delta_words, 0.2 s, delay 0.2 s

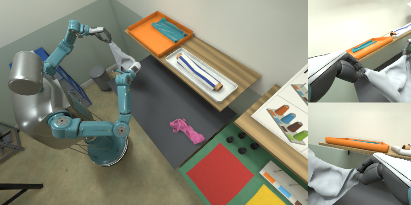R -227 726 704, -22 75 63, 77 -26 58, 0, tips 15 48 121, 22 54 125, 5 52 123. L -410 631 892, 45 88 -19, -82 31 -48, 0, tips 14 -46 122, 23 -52 124, 4 -53 124. Base. Camera 1073, -11 86 50, 99 13 0

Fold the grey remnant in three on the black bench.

R left 1 up 65 near 7 tipnear 8 cw 4 tipright 12t505524486i497480490m500492496 L left 3 down 39 away 8 tipnear 12 cw 5 tipright 2t504479489i497513493m501507496 B500500500
